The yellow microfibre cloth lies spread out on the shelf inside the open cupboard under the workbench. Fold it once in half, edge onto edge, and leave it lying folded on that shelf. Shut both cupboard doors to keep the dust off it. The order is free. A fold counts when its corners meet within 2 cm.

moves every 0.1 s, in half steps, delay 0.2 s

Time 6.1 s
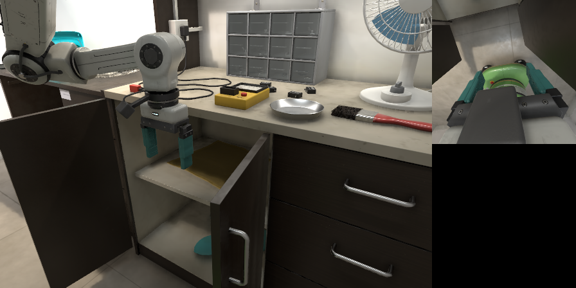C525 R471577396500600500583500445094e392522422

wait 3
R502500502498500498500e494502491
Re487504481
R503500505499500496500e484506475
R505500507499500494500e481506470
R504500509497500491500e478506464
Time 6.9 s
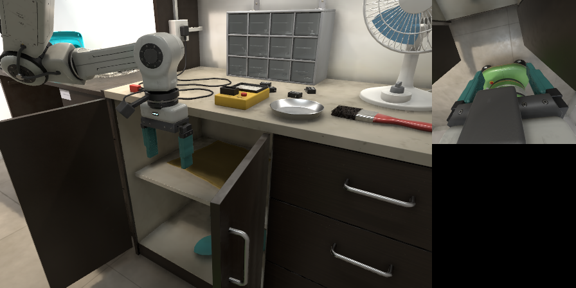C525 R471577396501600499583498445094e390523419

R506500509497500491500e477508457
R506500511500500490500e476510451
R507500516500500488500e476510445
R509498520500500488500e477510437
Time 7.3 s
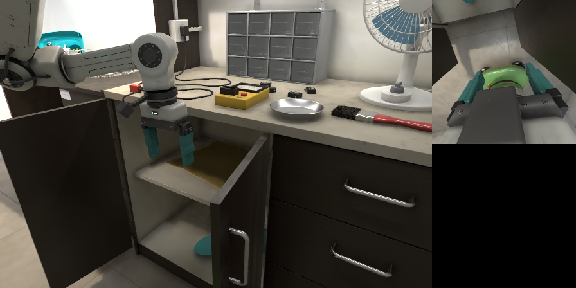C525 R473577398507600498583493445094e386525411

R510498524502500488500e482512432
R507498528504500487500e485512428
R506496532505500485500e485514426
R506494536507500485500e492514423
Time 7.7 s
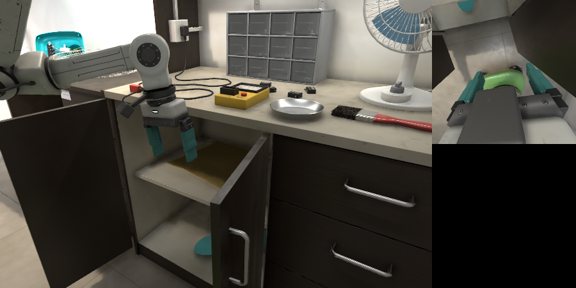C525 R474577402516599499582486445094e382527397

R503492541511500486500e498514420
R500492545513498486500e502512421
R498490546515498486500e508512422
R493490550516498489500e514512423
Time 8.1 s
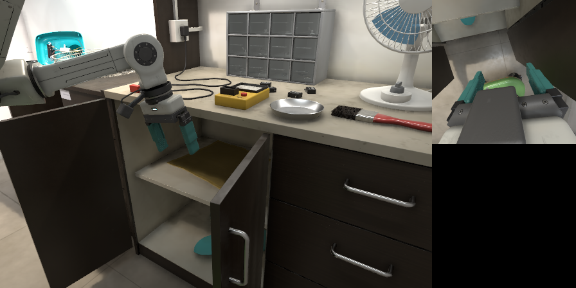C525 R475575410526596505580481444094e381530380

R489488551518498491500e520512426
R486488552518496491500e525512431
R482488554520496493500e528512436
R478488553521496496500e531512441
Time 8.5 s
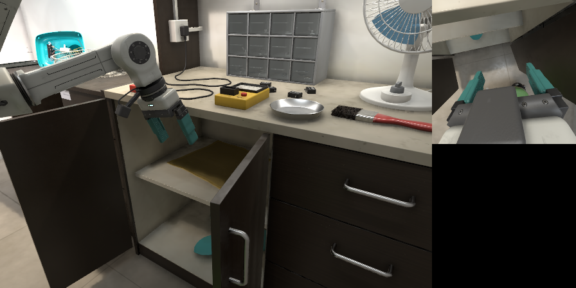C525 R473573421534593516580481443094e385532365

R475486550521496498500e532510445
R473486546518496499500e531510451
R472486544518496499500e532508457
R470488539516496501500e531508463
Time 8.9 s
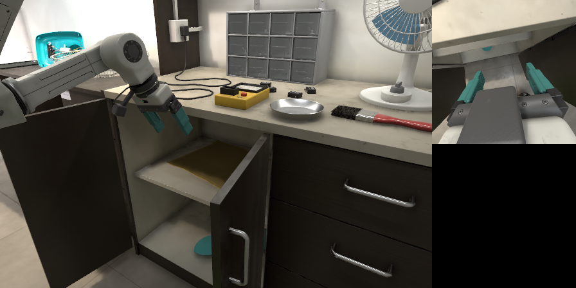C525 R468571432536588530581487442094e391535354

R471490535516496503500e528506469
R474490530514498503500e525506474
R477490526512498502500e522506478
R480492521510498502500e519504483
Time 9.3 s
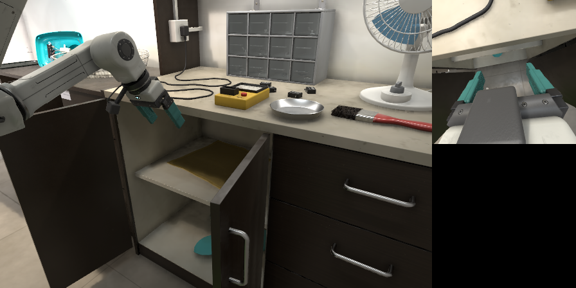C525 R462568440534585541582494443094e398536347

R483494515508498501500e515502486
R488496510506498503500e510502490
R493498505
R498498502
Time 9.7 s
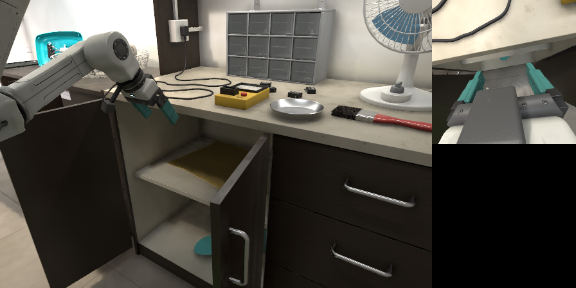C525 R458567444533582547583499444094e401537344

hold
hold
hold
R500502500
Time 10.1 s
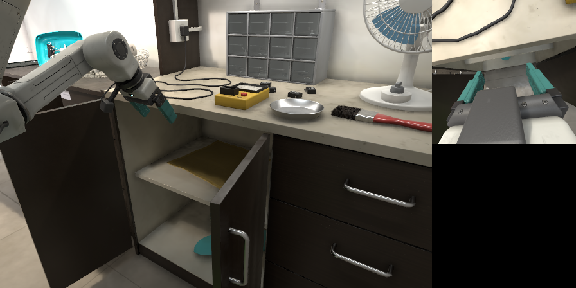C525 R458567444532582548583500444094e401537344

R500508500e500508498
R500518500e500518498
R500526500e500528498
R500532500e500536500
R500540500e500540500
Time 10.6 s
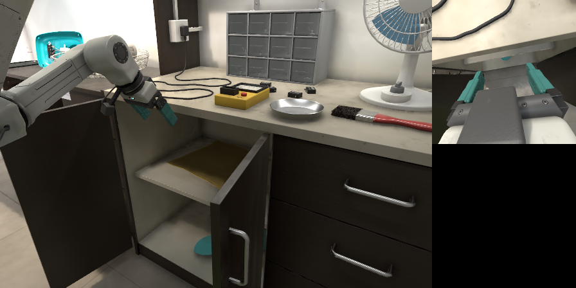C525 R458570444532582548583500444094e401540344

R500546500e498540498
R500552500e499538496
R500546500e498538498
R500538500e500540500
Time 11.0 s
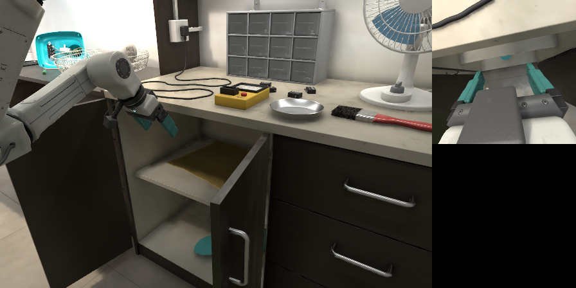C525 R458580444532582548583500444094e401548344

R500536500e500542500
R500540500e500542498
R500542500e500540498
R500540500e498540500
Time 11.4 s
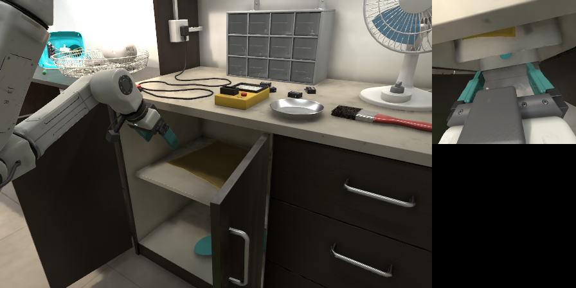C525 R458588444532582548583500444094e401557344

R500538500e498542500
R500540500e500542500
R500540500e500542498
R500540500e500542498
